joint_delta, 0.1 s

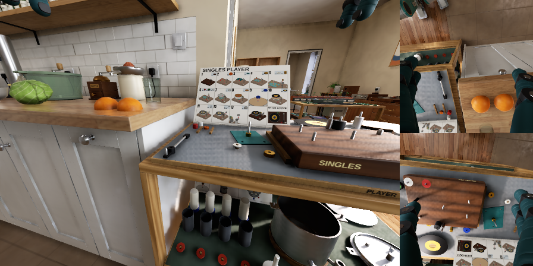R joints 117 91 -61 118 -62 105 154, 395 -272 271, 0 0 -100, 9 100 0, 126, tips 0 -75 146, 12 74 147, -12 74 147. L joints 124 88 -69 118 -62 102 129, 396 251 270, 0 0 -100, 39 92 0, 126, tips 0 75 145, 12 -74 147, -12 -74 147. Torso joints 407. Base. Head 0 19. Camera 191 1 178, 95 0 -32, 0 -100 0

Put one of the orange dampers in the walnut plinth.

R499502500500500499497500 L501497500500500501502500 B508482488 E500500
